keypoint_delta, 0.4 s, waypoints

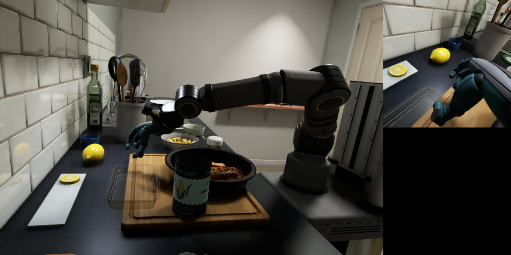R -143 234 615, -43 87 -24, -49 0 87, 35, tips 13 7 94, 13 73 95, 5 37 62. Base. Camera 314, 2 24 97, 100 -9 0

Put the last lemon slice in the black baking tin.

R371517483538498479513498447t501500499i500500500m500500500 B500500500
